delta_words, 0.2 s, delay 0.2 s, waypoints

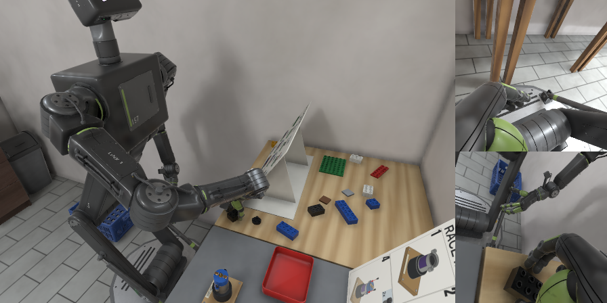R -6 666 678, 8 100 6, -63 0 78, 43, tips 15 18 124, 24 76 125, 6 76 125, -10 40 66, -22 39 59. L -344 908 927, -56 63 -55, -80 -21 57, 96, tips 15 12 123, 21 -106 124, 4 -106 125, -12 -107 122, -28 -104 102. Base. Camera 1464, -2 53 85, 100 4 0

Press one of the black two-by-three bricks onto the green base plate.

R down 1 tipaway 0 close 12t500506500i500493500m500493500l500500500 L right 0t500500500i500500500m500500500r500500500l500500500 B499499500
